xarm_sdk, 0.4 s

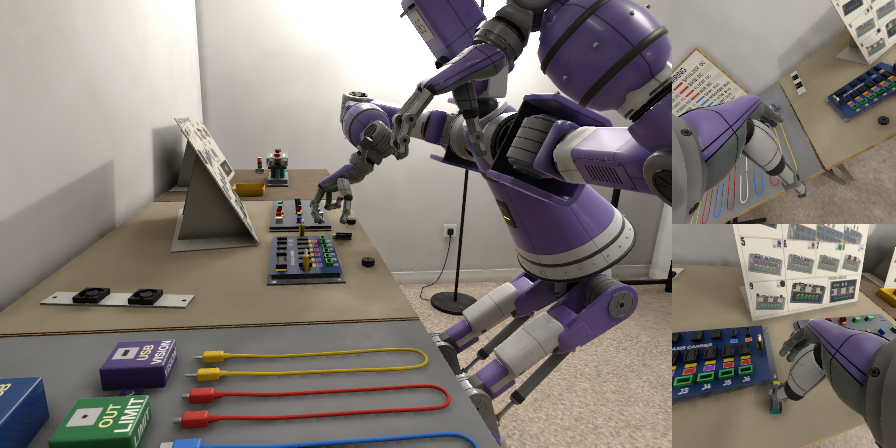R 456 -48 54, 12 39 -91, 85 -52 -10, 49, tips 15 15 124, 23 80 125, 6 79 125, -10 40 66. L 348 367 259, 0 0 -100, -100 0 0, 96, tips 15 12 123, 21 -106 124, 4 -106 125, -13 -107 122. Base. Camera 565 965 317, -11 -96 -26, -99 12 1
right.set_servo_cartesian([455.7, -47.6, 54.3, -173.5, -23.0, 56.1])
right.set_gripper_position(433)
right.move_thumb(15.3, 15.5, 124.4)
right.move_index(23.3, 80.0, 125.2)
right.move_middle(6.3, 78.8, 125.1)
right.move_ring(-9.8, 40.3, 66.5)
left.set_servo_cartesian([348.0, 367.3, 259.3, 180.0, 0.1, -90.0])
left.set_gripper_position(850)
left.move_thumb(15.1, 12.0, 123.1)
left.move_index(21.1, -105.7, 124.2)
left.move_middle(4.0, -106.2, 125.3)
left.move_ring(-12.5, -106.9, 121.5)
base.move(0.0, 0.0, 0.0)

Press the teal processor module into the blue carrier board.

right.set_servo_cartesian([447.0, -42.7, 53.3, -172.2, -16.8, 39.1])
right.set_gripper_position(404)
right.move_thumb(15.3, 18.4, 124.4)
right.move_index(23.8, 76.9, 125.3)
right.move_middle(5.9, 76.3, 125.1)
right.move_ring(-9.8, 40.3, 65.4)
left.set_servo_cartesian([347.9, 367.3, 259.3, 180.0, 0.0, -90.0])
